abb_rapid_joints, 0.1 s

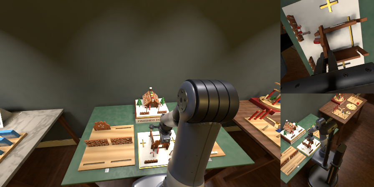R joints 9 24 120 0 36 -98, 349 -43 128, 0 0 -100, 100 -2 0, 8. Torso joints 580. Base. Camera 28 144 782, 81 -9 -59, -11 -99 0
MoveAbsJ [8.8,23.7,120.4,0.3,35.8,-97.8], vmax, fine, tool0;
g_MoveTo 7.7;
Set_torso [580.5];
Set_base [0.0,0.0,0.0];

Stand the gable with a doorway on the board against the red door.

MoveAbsJ [8.5,24.1,120.5,0.3,35.3,-97.6], vmax, fine, tool0;
g_MoveTo 6.2;
